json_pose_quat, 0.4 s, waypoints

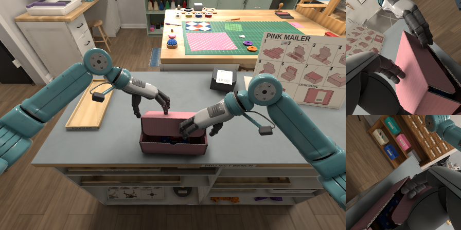R 442 -82 924, 14 15 -98, -14 98 13, 78, tips 15 1 125, 21 93 125, 5 95 125. L 521 72 939, -5 -12 -99, -11 99 -12, 79, tips 15 0 125, 21 -94 126, 4 -93 125. Base. Head 0 48. Camera 158 0 1331, 67 0 -74, 0 -100 0
{"right": {"position": [0.442, -0.082, 0.924], "rotation": [0.077, -0.067, 0.992, 0.068], "gripper": 0.078, "thumb": [0.015, 0.001, 0.125], "index": [0.021, 0.093, 0.125], "middle": [0.005, 0.095, 0.125]}, "left": {"position": [0.521, 0.072, 0.939], "rotation": [0.030, 0.054, -0.996, 0.061], "gripper": 0.079, "thumb": [0.015, 0.000, 0.125], "index": [0.021, -0.094, 0.126], "middle": [0.004, -0.093, 0.125]}, "base": [0.000, 0.000, 0.000], "head": [0.000, 0.839]}

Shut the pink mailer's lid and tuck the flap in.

{"right": {"position": [0.436, -0.082, 0.914], "rotation": [0.091, -0.010, 0.996, -0.010], "gripper": 0.076, "middle": [0.004, 0.091, 0.125]}, "left": {"position": [0.519, 0.072, 0.936], "rotation": [0.008, 0.016, -1.000, -0.002], "gripper": 0.078, "thumb": [0.015, 0.000, 0.124], "index": [0.023, -0.091, 0.125], "middle": [0.004, -0.094, 0.125]}}
